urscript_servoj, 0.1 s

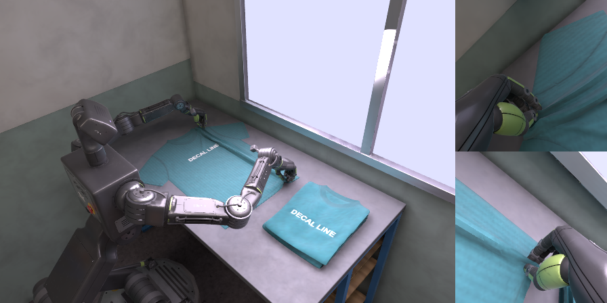R joints 72 42 -66 71 55 -62 31, 663 -300 34, 3 0 -100, 100 -4 3, 0, tips 15 45 122, 16 60 125, 4 57 125, -12 52 122, -28 53 109. L joints 73 37 -62 59 59 -60 18, 689 307 35, 2 -1 -100, -100 4 -2, 0, tips 17 -50 120, 26 -55 125, 5 -55 125, -12 -50 122, -27 -52 109. Torso joints 292. Base. Camera -240 -1030 1061, 51 62 -60, 73 -68 -7
servoj([1.2554, 0.7327, -1.1495, 1.2379, 0.9521, -1.0898, 0.5424]) # right
rq_move(255) # right
set_thumb([0.015, 0.045, 0.122]) # right
set_index([0.016, 0.060, 0.125]) # right
set_middle([0.004, 0.057, 0.125]) # right
set_ring([-0.012, 0.052, 0.122]) # right
set_little([-0.028, 0.053, 0.109]) # right
servoj([1.2656, 0.6498, -1.0814, 1.0364, 1.0246, -1.0467, 0.3080]) # left
rq_move(255) # left
set_thumb([0.017, -0.050, 0.120]) # left
set_index([0.026, -0.055, 0.125]) # left
set_middle([0.005, -0.055, 0.125]) # left
set_ring([-0.012, -0.050, 0.122]) # left
set_little([-0.027, -0.052, 0.109]) # left
set_torso([0.292])
set_base([0.000, 0.000, 0.0000])

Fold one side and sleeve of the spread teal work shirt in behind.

servoj([1.2735, 0.7436, -1.1378, 1.2600, 0.9502, -1.1085, 0.5559]) # right
set_thumb([0.020, 0.075, 0.104]) # right
set_index([0.020, 0.037, 0.115]) # right
set_middle([0.005, 0.046, 0.121]) # right
set_little([-0.027, 0.053, 0.109]) # right
servoj([1.2940, 0.6668, -1.0936, 1.0622, 1.0375, -1.0627, 0.3199]) # left
set_thumb([0.020, -0.076, 0.104]) # left
set_index([0.019, -0.036, 0.116]) # left
set_middle([0.005, -0.044, 0.120]) # left
set_little([-0.027, -0.051, 0.109]) # left
